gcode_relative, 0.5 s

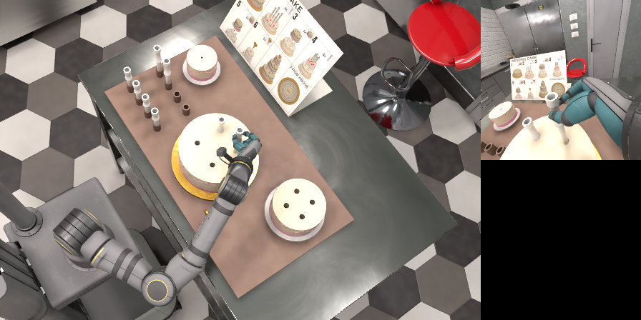R 563 -2 234, 11 82 -56, 99 -13 1, 6, tips 13 25 104, 13 50 105, 6 38 53. Base. Camera 129 -463 1570, 27 28 -92, 83 -54 8

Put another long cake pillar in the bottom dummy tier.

G91 G1 X0.9 Y-0.5 Z-63.2 A0.0 B0.0 C0.0 S0.0
